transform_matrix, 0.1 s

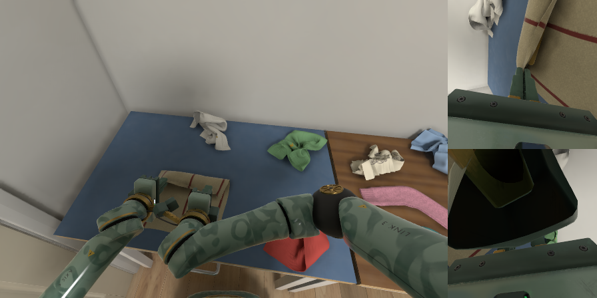R 390 46 851, 81 -13 -57, 56 -11 82, 22. L 440 187 826, 81 -14 -58, -57 9 -82, 2. Base. Head 0 52. Camera 135 0 1383, 62 0 -79, 0 -100 0
right matrix: 0.171 0.560 0.811 0.390 0.985 -0.107 -0.134 0.046 0.012 0.821 -0.570 0.851; gripper: 0.022
left matrix: -0.166 -0.569 0.805 0.440 -0.986 0.093 -0.138 0.187 0.004 -0.817 -0.577 0.826; gripper: 0.002
base: 0.000 0.000 0.000
head: 0.002 0.907

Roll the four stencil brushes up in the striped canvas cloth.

right matrix: 0.171 0.560 0.811 0.390 0.985 -0.107 -0.134 0.046 0.012 0.822 -0.570 0.851
left matrix: -0.158 -0.570 0.806 0.440 -0.987 0.088 -0.131 0.188 0.004 -0.817 -0.577 0.826; gripper: 0.014
head: 0.002 0.908
